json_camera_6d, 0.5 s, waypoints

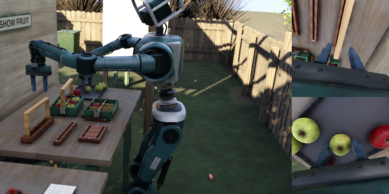R -413 -68 2233, -4 95 31, -49 25 -84, 55. L -520 -38 1567, -5 95 30, -99 -9 10, 46. Base. Camera 685, 5 -95 -31
{"right": {"position": [-0.413, -0.068, 2.233], "rotation": [0.873, 0.182, -0.452, -0.485, 0.250, -0.838], "gripper": 0.055}, "left": {"position": [-0.520, -0.038, 1.567], "rotation": [-0.120, 0.294, -0.948, -0.991, -0.086, 0.099], "gripper": 0.046}, "base": [0.000, 0.000, 0.000]}

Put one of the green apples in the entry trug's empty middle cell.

{"right": {"position": [-0.409, -0.098, 2.218], "rotation": [0.873, 0.182, -0.452, -0.486, 0.250, -0.838], "gripper": 0.052}, "left": {"position": [-0.520, -0.039, 1.566], "rotation": [-0.120, 0.294, -0.948, -0.991, -0.086, 0.099], "gripper": 0.046}, "base": [0.000, 0.000, 0.000]}
